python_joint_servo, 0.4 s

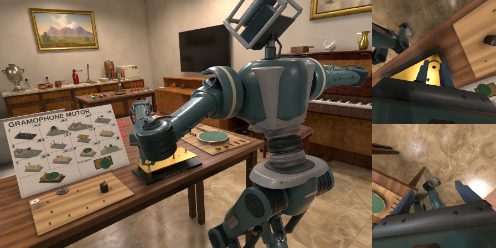R joints 115 99 -102 136 -83 102 -106, 267 -371 975, 0 0 -100, -58 -82 0, 101. L joints 111 124 -113 137 78 -95 159, 199 441 886, 0 0 -100, 57 82 0, 26. Torso joints 362. Base. Camera -621 671 1272, 86 -42 -28, -45 -89 -6
right.servo_j([2.010, 1.725, -1.785, 2.378, -1.451, 1.773, -1.856])
right.gripper.move(0.101)
left.servo_j([1.930, 2.166, -1.966, 2.383, 1.368, -1.650, 2.781])
left.gripper.move(0.026)
torso.move(0.362)
base.move(0.000, 0.000, 0.000)

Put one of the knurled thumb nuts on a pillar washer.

left.servo_j([1.916, 2.162, -2.003, 2.374, 1.338, -1.610, 2.781])
left.gripper.move(0.021)
